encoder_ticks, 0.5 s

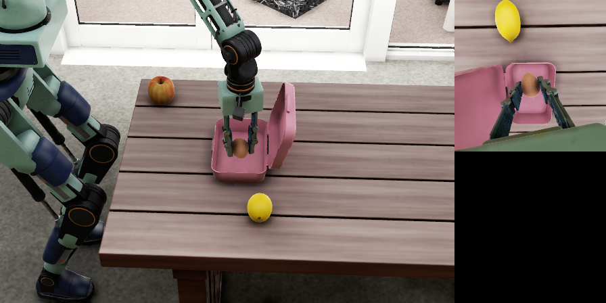R joints 5 64 -28 74 34 50 34, 589 -223 89, 0 0 -100, -97 -25 0, 40. Torso joints 351. Camera 622 -1416 1155, -4 74 -67, 100 5 -1
2109,2780,1729,2894,2433,2613,2432,40,351

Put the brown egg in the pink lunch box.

2117,2844,1737,2867,2464,2580,2418,38,351
